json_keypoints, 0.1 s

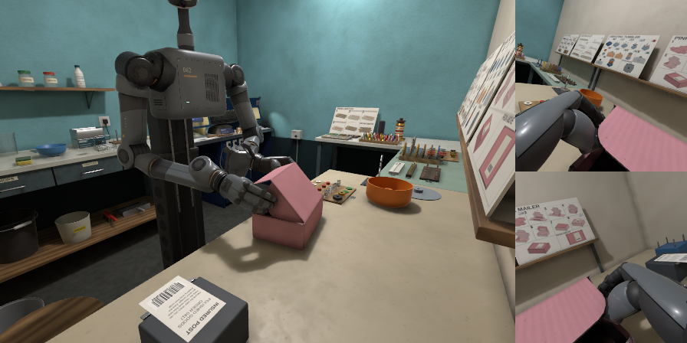R 565 -177 941, 71 54 -46, 68 -70 22, 2, tips 19 41 123, 25 62 126, 6 56 126, -13 49 119. L 532 19 939, 85 -27 -46, -40 -89 -22, 2, tips 19 -38 123, 25 -60 127, 6 -54 125, -13 -48 120. Base. Camera 902 -669 1204, -58 76 -30, 80 61 -1
{"right": {"points": [480.4, -242.0, 995.4, 557.8, -169.5, 938.2, 572.5, -184.8, 942.9], "thumb": [19.1, 40.7, 122.8], "index": [24.8, 61.9, 125.9], "middle": [5.6, 56.0, 126.3], "ring": [-12.8, 49.3, 119.5]}, "left": {"points": [430.1, 51.8, 994.2, 527.1, 9.1, 936.7, 536.1, 28.9, 941.5], "thumb": [19.4, -38.4, 122.8], "index": [24.6, -60.3, 126.7], "middle": [5.6, -54.1, 125.3], "ring": [-12.7, -47.8, 120.1]}, "base": [0.0, 0.0, 0.000]}

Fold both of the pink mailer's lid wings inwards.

{"right": {"points": [486.0, -237.4, 990.7, 560.8, -163.3, 932.3, 574.8, -176.9, 936.3], "thumb": [19.1, 57.0, 116.2], "index": [23.5, 44.8, 120.2], "middle": [5.6, 45.5, 121.3], "ring": [-13.2, 49.8, 119.3]}, "left": {"points": [434.5, 52.8, 993.0, 528.9, 7.4, 933.6, 537.7, 24.9, 937.7], "thumb": [19.4, -40.3, 122.3], "index": [24.6, -58.3, 126.2], "middle": [5.6, -53.6, 125.3], "ring": [-12.9, -47.6, 119.6]}, "base": [0.0, 0.0, -0.001]}
